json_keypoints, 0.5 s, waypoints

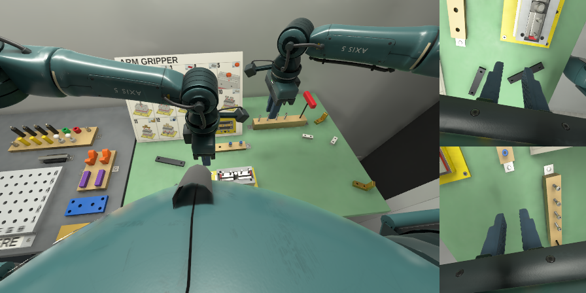R 479 -210 181, 0 0 -100, 100 0 0, 20. L 352 0 161, 0 1 -100, -100 7 0, 27. Base. Head -6 55. Camera 101 -8 560, 57 -6 -82, -11 -99 0
{"right": {"points": [478.7, -209.8, 301.4, 458.8, -209.6, 181.4, 499.0, -209.7, 181.5]}, "left": {"points": [351.9, -0.7, 281.0, 328.4, 2.1, 161.0, 375.4, -1.4, 161.0]}, "base": [0.0, 0.0, 0.000], "head": [-0.108, 0.958]}

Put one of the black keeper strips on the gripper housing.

{"right": {"points": [478.9, -209.8, 301.6, 459.1, -209.5, 181.5, 499.3, -209.7, 181.6]}, "left": {"points": [417.6, 121.6, 267.7, 390.5, 126.9, 148.0, 442.8, 117.1, 147.5]}, "base": [0.0, 0.1, 0.000], "head": [-0.108, 0.957]}
